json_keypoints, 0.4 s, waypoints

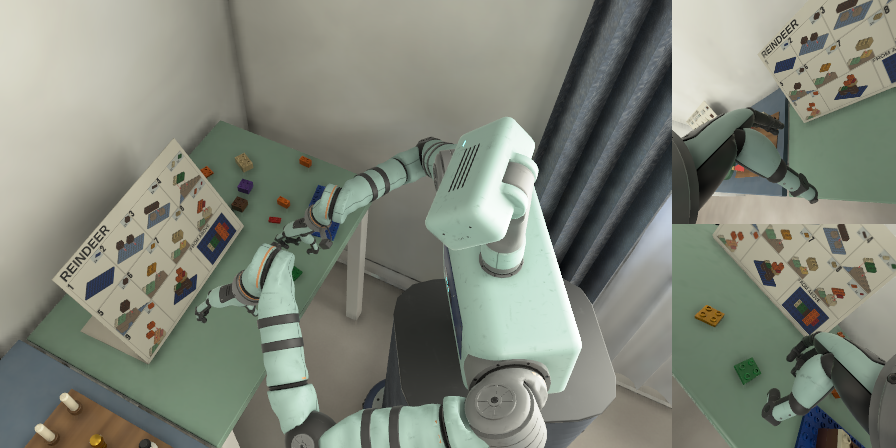R 391 -308 56, -2 13 -99, 94 -33 -6, 29, tips 13 10 91, 13 67 91, 5 36 62. L 517 -56 229, 0 0 -100, -100 0 0, 81, tips 13 10 103, 18 -89 104, 3 -89 105. Base. Camera 335 513 1303, -3 -58 -81, -100 5 0
{"right": {"points": [393.0, -324.1, 174.7, 367.6, -300.1, 57.4, 413.6, -316.2, 54.3], "thumb": [12.8, 10.5, 90.8], "index": [13.1, 67.5, 91.3], "middle": [5.3, 36.3, 62.4]}, "left": {"points": [517.6, -55.7, 349.4, 467.1, -55.5, 229.5, 567.7, -55.5, 229.4], "thumb": [12.7, 10.3, 103.3], "index": [17.8, -89.0, 104.3], "middle": [3.4, -89.5, 105.3]}, "base": [0.0, 0.0, 0.000]}

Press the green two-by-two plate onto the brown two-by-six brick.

{"right": {"points": [401.0, -291.6, 162.4, 384.1, -266.8, 43.6, 422.2, -298.2, 41.9], "thumb": [12.8, 9.9, 90.9], "index": [13.6, 67.1, 91.2], "middle": [5.4, 36.4, 61.8]}, "left": {"points": [517.5, -55.7, 349.4, 467.1, -55.5, 229.4, 567.7, -55.6, 229.4]}, "base": [-0.2, 0.1, 0.000]}
